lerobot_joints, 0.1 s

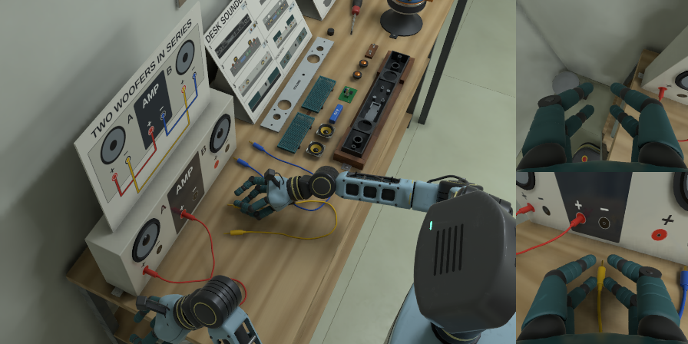R joints 1 42 -16 92 77 -22 50, 574 -275 45, 80 41 -43, 45 -89 0, 14, tips 19 -15 131, 19 15 131, -19 9 130, -19 -14 131. L joints 19 -7 -23 114 150 102 -56, 534 153 197, 61 28 -74, 42 -91 0, 22, tips 19 19 131, 19 -20 131, -19 -19 131, -19 19 131. Torso joints 728. Base. Camera 142 387 1266, 29 -50 -81, -87 -49 -1
{"right_j1.pos": 0.9, "right_j2.pos": 41.7, "right_j3.pos": -15.8, "right_j4.pos": 91.6, "right_j5.pos": 76.6, "right_j6.pos": -21.7, "right_j7.pos": 49.5, "right_grip.pos": 13, "right_thumb_x.pos": 18.6, "right_thumb_y.pos": -15.3, "right_thumb_z.pos": 131.1, "right_index_x.pos": 18.6, "right_index_y.pos": 15.1, "right_index_z.pos": 130.9, "right_middle_x.pos": -18.6, "right_middle_y.pos": 8.9, "right_middle_z.pos": 129.8, "right_ring_x.pos": -18.6, "right_ring_y.pos": -14.4, "right_ring_z.pos": 131.3, "left_j1.pos": 19.0, "left_j2.pos": -6.9, "left_j3.pos": -23.1, "left_j4.pos": 114.3, "left_j5.pos": 149.9, "left_j6.pos": 102.2, "left_j7.pos": -55.8, "left_grip.pos": 20, "left_thumb_x.pos": 18.6, "left_thumb_y.pos": 19.0, "left_thumb_z.pos": 131.1, "left_index_x.pos": 18.6, "left_index_y.pos": -19.5, "left_index_z.pos": 130.8, "left_middle_x.pos": -18.6, "left_middle_y.pos": -19.4, "left_middle_z.pos": 130.6, "left_ring_x.pos": -18.6, "left_ring_y.pos": 19.4, "left_ring_z.pos": 131.0, "t1.pos": 728.1, "forward.pos": 0.0, "left.pos": 0.0, "turn_left.pos": 0.0}

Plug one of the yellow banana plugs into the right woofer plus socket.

{"right_j1.pos": -5.5, "right_j2.pos": 38.6, "right_j3.pos": -7.8, "right_j4.pos": 99.1, "right_j5.pos": 55.2, "right_j6.pos": -23.6, "right_j7.pos": 69.8, "right_grip.pos": 13, "right_thumb_x.pos": 18.6, "right_thumb_y.pos": -16.0, "right_thumb_z.pos": 131.4, "right_index_x.pos": 18.6, "right_index_y.pos": 15.4, "right_index_z.pos": 131.1, "right_middle_x.pos": -18.6, "right_middle_y.pos": -6.9, "right_middle_z.pos": 121.3, "right_ring_x.pos": -18.6, "right_ring_y.pos": -0.3, "right_ring_z.pos": 125.8, "left_j1.pos": 19.0, "left_j2.pos": -6.9, "left_j3.pos": -23.0, "left_j4.pos": 114.2, "left_j5.pos": 150.0, "left_j6.pos": 102.2, "left_j7.pos": -55.8, "left_grip.pos": 19, "left_thumb_x.pos": 18.6, "left_thumb_y.pos": 19.8, "left_thumb_z.pos": 131.1, "left_index_x.pos": 18.6, "left_index_y.pos": -19.2, "left_index_z.pos": 130.8, "left_middle_x.pos": -18.6, "left_middle_y.pos": -19.7, "left_middle_z.pos": 130.6, "left_ring_x.pos": -18.6, "left_ring_y.pos": 19.6, "left_ring_z.pos": 131.0, "t1.pos": 728.1, "forward.pos": 0.0, "left.pos": 0.0, "turn_left.pos": 0.0}
